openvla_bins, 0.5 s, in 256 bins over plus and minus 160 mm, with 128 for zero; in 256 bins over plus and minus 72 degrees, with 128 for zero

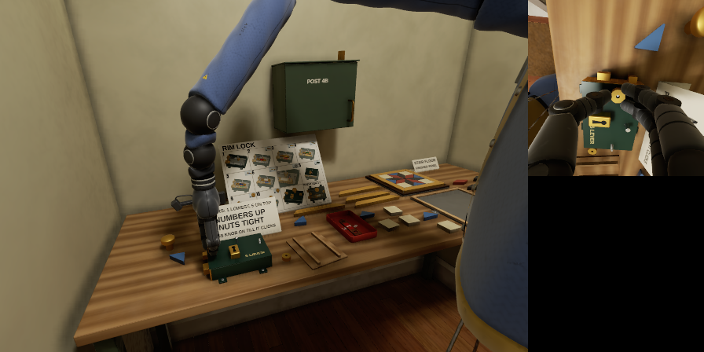R -145 192 727, 4 94 34, -31 -31 90, 15, tips 0 -19 177, 15 18 178, -15 19 178. Base. Camera 484, -5 -94 -34

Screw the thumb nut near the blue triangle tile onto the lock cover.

126 128 129 133 221 161 0 128 142 121 128 118 123 128 117 124 128 128 128
